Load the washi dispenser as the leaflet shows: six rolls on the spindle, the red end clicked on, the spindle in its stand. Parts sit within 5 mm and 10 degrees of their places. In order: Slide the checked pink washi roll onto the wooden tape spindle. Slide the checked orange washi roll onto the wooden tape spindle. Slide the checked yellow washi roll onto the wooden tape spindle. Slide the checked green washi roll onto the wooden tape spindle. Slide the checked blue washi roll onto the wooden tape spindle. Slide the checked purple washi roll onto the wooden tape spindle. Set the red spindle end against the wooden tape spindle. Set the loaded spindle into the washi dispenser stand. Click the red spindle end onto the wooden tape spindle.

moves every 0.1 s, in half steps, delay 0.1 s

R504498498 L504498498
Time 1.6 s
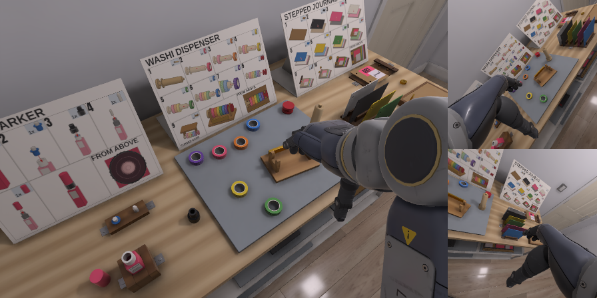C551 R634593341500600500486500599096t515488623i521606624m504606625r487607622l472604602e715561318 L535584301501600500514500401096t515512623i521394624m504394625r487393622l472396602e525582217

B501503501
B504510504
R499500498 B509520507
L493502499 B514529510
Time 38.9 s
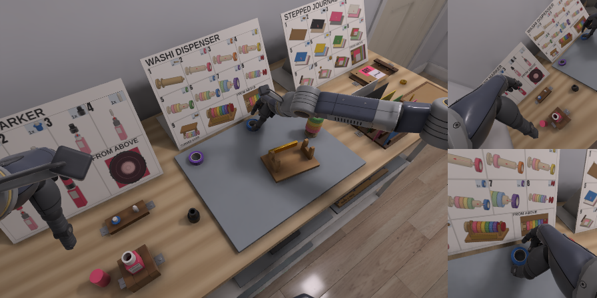C551 R521655404450587501503500600038t515510625i515583626m506544574r491540565l479539559e616600342 L440584293501600500533499406096t515512623i521394624m504394625r487393622l472396602e446582208

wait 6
R504498498
hold
hold
hold
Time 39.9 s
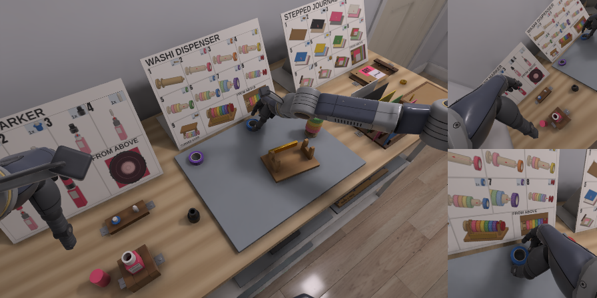C551 R521655404450587502503500600038t515510625i515583626m506544574r491540565l479539559e617601342 L440584293501600500533499406096t515512623i521394624m504394625r487393622l472396602e446582208

R504508500t500504500i500496500
R505518502
R504520500t500504500i500496500
R502516499t500504500i500495500
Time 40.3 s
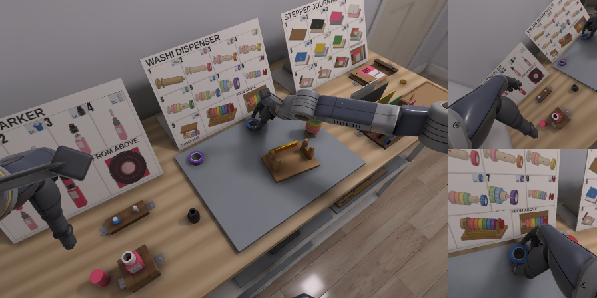C551 R521657405450587502503500600033t515513625i515580626m506544574r491540565l479539559e616602342 L440584293501600500533499406096t515512623i521394624m504394625r487393622l472396602e446582208

R502510499i500495500
Rt500504500i500494500
Rt500504500i500494500
Rt500501500i500498500
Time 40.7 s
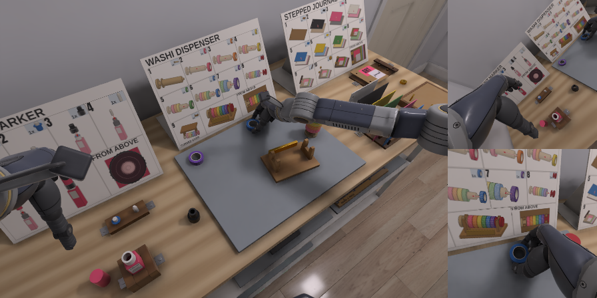C551 R521659405450587502503500600028t515516625i515574626m506544574r491540565l479539559e616603341 L440584293501600500533499406096t515512623i521394624m504394625r487393622l472396602e446582208

Rt500507499i501493499
R504498498t501513498i502487497m500500497r499500497l500500498
R504496498t501519496i502482495l501500497
R502490499t500515497i501486496m500500497r500500497
R502474499t500509499i500492499m500500497r500500497l501501497
R506456498t500507499i501494499m500500497
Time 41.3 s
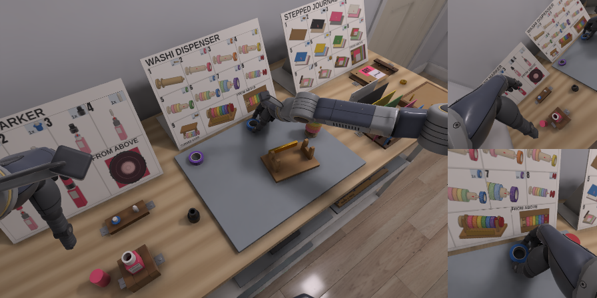C551 R521659405450587502503500600025t515518624i515572625m506544571r490540563l479539557e616603341 L440584293501600500533499406096t515512623i521394624m504394625r487393622l472396602e446582209

R520432496i501493499m500500497r500500497l500500498e524468509
R535416491m500500497r500501497l500500498e541456511
R562420487t501508499i501492499m500500497l500500498
R585432479t501510498i501490498m500500497r500501498l500501498
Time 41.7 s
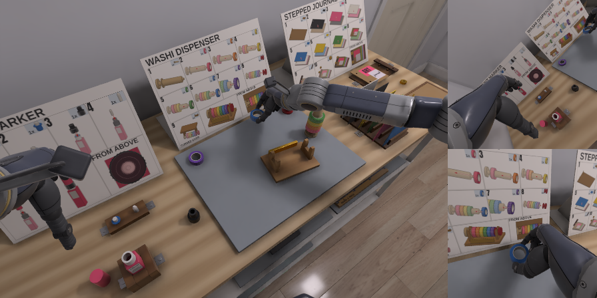C551 R525645404450587502503500600026t515517624i515573625m506544567r490540559l479540554e622597343 L440584293501600500533499406096t515512623i521394624m504394625r487393622l472396602e446582208

R597440478t501512498i502488498m500500497r500501498e592478482
R603446476t501513498i502486497m500501498l500501499e593478473
R605448475t501515498i502485497r500501499l500501499e594480464
R603450476t501517497i501483496r499501499e587480460
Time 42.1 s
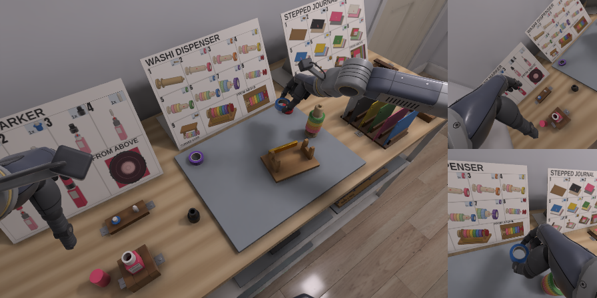C551 R545631400450587502504499600026t515518624i516572625m507544563r490541557l478541552e642592339 L440584293501600500533499406096t515512623i521394624m504394625r487393622l472396602e446582208

R599458477e578480458
R587468480r500501499
R557496486
R525522493
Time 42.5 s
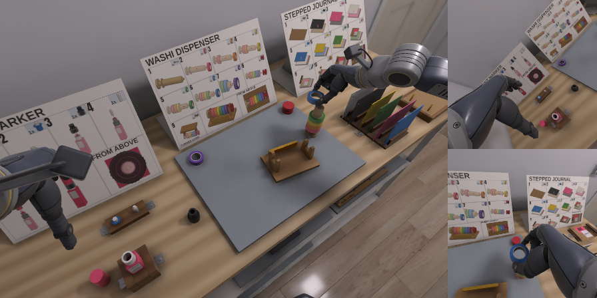C551 R566622395450587502504499600025t515518624i514572625m506545563r490542556l478542551e660588330 L440584293501600500533499406096t515512623i521394624m504394625r487393622l472396602e446582209

R508522499t501514498i503486497
Rt500508499i502492499m500500499
Rt500507499i501493499
R501498497t500507499m500500501r499500500
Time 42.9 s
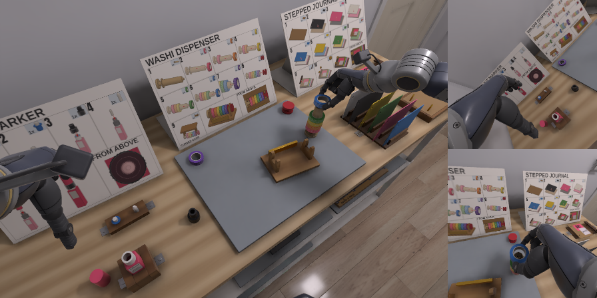C551 R569626395450587502503500600026t515518624i515572625m506545563r490543556l478542551e663591328 L440584293501600500533499406096t515512623i521394624m504394625r487393622l472396602e446582209

Rm500500501
Ri501493499r500500501
hold
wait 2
R502508499
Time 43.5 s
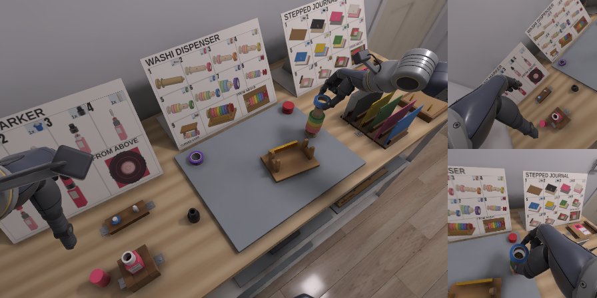C551 R569626395450587502503500600026t515517624i515573625m506545563r490543556l478542551e663591328 L440584293501600500533499406096t515512623i521394624m504394625r487393622l472396602e446582209

R500516500
R500520500
R500522500
R502528499e497510499
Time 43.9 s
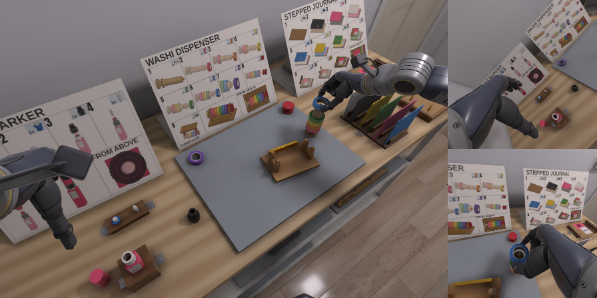C551 R569629395450587502503500600026t515517624i515573625m506545563r490543557l478542551e662592328 L440584293501600500533499406096t515512623i521394624m504394625r487393622l472396602e446582209

R501532497
R501530497
R501522497
R504512498
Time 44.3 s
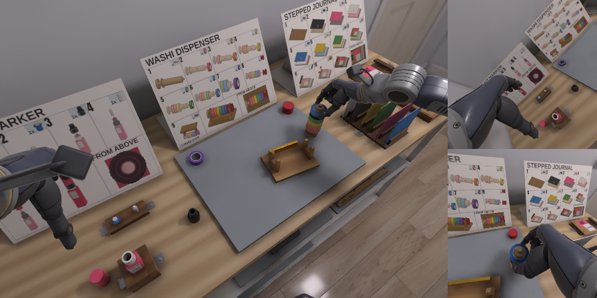C551 R569635395450587502503500600027t515517624i515573625m506545563r490543557l478542551e662596327 L440584293501600500533499406096t515512623i521394624m504394625r487393622l472396602e446582209

hold
hold
R501498497
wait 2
Rt501506499i501494499
R502500499t500502500i500498500
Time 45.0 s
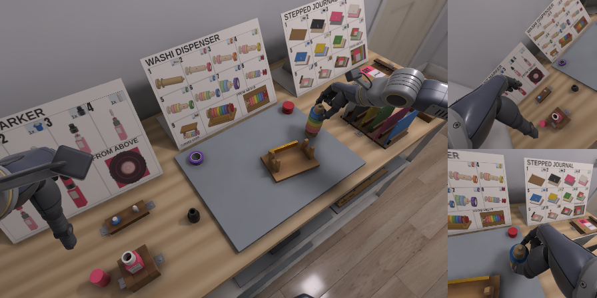C551 R569637395450587502503500600027t515517624i515573626m506545563r490543557l478542551e662597326 L440584293501600500533499406096t515512623i521394624m504394625r487393622l472396602e446582209

Rt500499500i500501500
R501494497t500498500i500502500
R499476498t500497500i500503500
R495458498t500496500i500504500e498476510
R469450489t500495500i500508500m500499505r500499502l500499501e483470522
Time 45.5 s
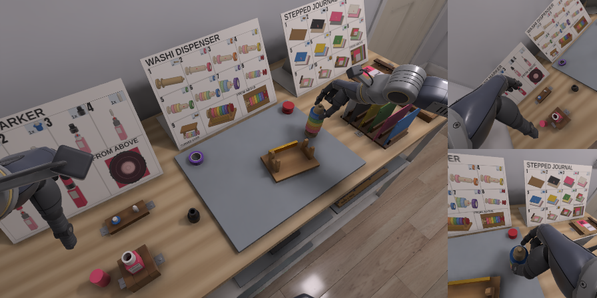C551 R569634395450587502503500600031t515514624i515576626m506545563r490543557l478542551e662596327 L440584293501600500533499406096t515512623i521394624m504394625r487393622l472396602e446582209

R438452481t500497500i500506500m500498507r500498506l501498505e463474535
R411482475m500499507r500498506l500499504e441486545
R395514473m500500506r500499503l500499503e424504546
R390528471r500500502l500500502e410516543
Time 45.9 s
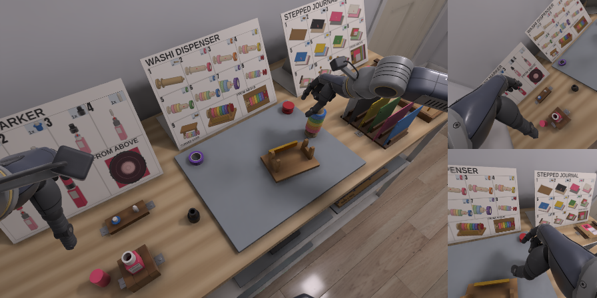C551 R553628391450587502503500600037t515511624i515582626m506543571r490541562l478540555e654591334 L440584293501600500533499406096t515512623i521394624m504394625r487393622l472396602e446582209

R391530468r500500502e409514537
R392530470m500500501l501500502e404514530
R392528470r500500502e401516523
R391530468r500500502l500500502e398514515
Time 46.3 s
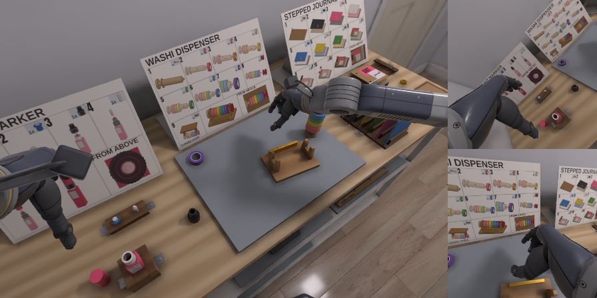C551 R528635385450587501503500600038t515510624i515582626m506543574r490540564l479540557e634594342 L440584293501600500533499406096t515512623i521394624m504394625r487393622l472396602e446582209

R392530470e395510508
R392528470e391510499
R393528469e389508491
R393528469l501499501e392508481
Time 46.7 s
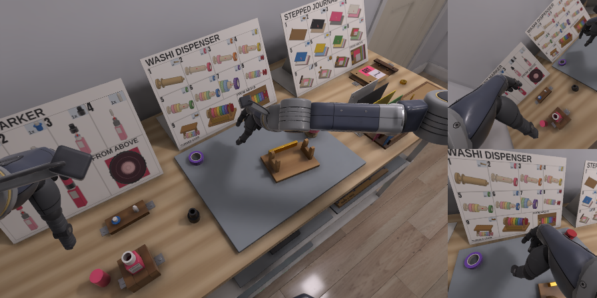C551 R504642378450587501503500600038t515510624i515582626m506543574r490540566l478540559e610596343 L440584293501600500533499406096t515512623i521394624m504394625r487393622l472396602e446582208

R394528471e385508471
R397530472e389508460
R407530475e398504454
R440534482
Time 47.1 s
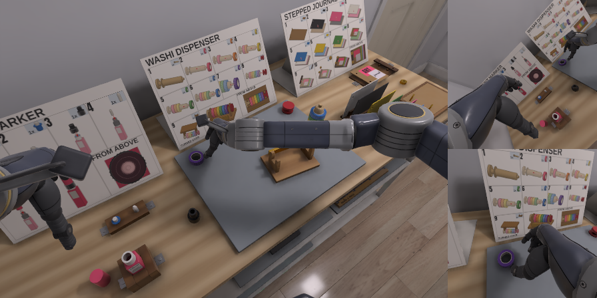C551 R480649371450587501503500600038t515510624i515582626m506543574r490540566l479539560e586598337 L440584293501600500533499406096t515512623i521394624m504394625r487393622l472396602e446582209

R475536491
R496522500
R503506501
hold
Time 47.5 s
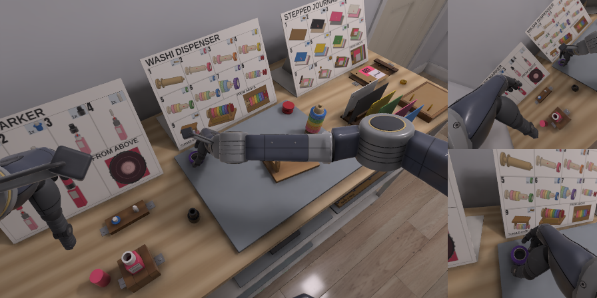C551 R474655370450587502503500600038t515510624i515582626m506543574r490540566l479539560e576600331 L440584293501600500533499406096t515512623i521394624m504394625r487393622l472396602e446582209

hold
hold
R503506501t500505500i500496500
R504516505
